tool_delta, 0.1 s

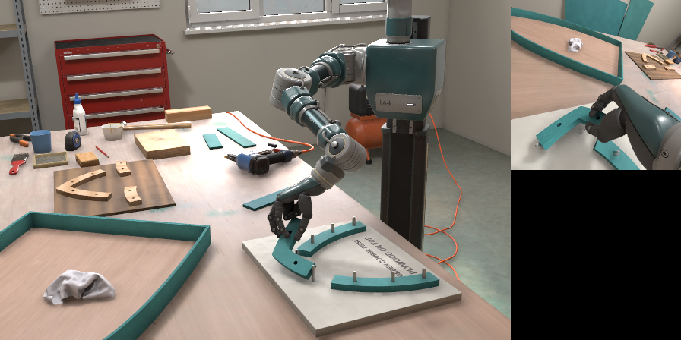R 56 597 1288, -14 95 -29, -95 -4 32, 18, tips 18 29 124, 22 52 122, 6 72 126, -10 43 56, -22 42 51. Base. Camera 684, -1 32 95, 100 4 0

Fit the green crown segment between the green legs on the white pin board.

R506499482500504497485t494520493i500499500m500477491r500500500l501499501 B500500500
